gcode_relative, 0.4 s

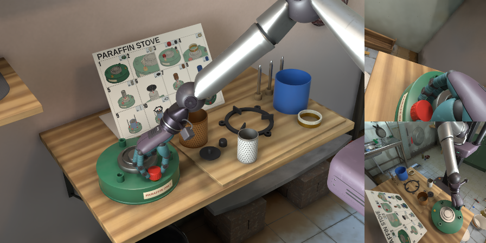R 535 372 89, -1 -1 -100, 36 93 -1, 28, tips 11 23 124, 24 65 125, 6 67 125, -10 42 56, -22 42 51. Base. Camera -318 747 868, 73 -40 -56, -51 -86 -4

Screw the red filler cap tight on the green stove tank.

G91 G1 X0.9 Y-0.2 Z-0.2 A0.1 B-0.2 C-27.4 S12.6
M100 (thumb) 3.5 0.4 -0.4
M100 (ring) -0.9 1.3 -1.3
M100 (base) 0.3 0.1 0.0
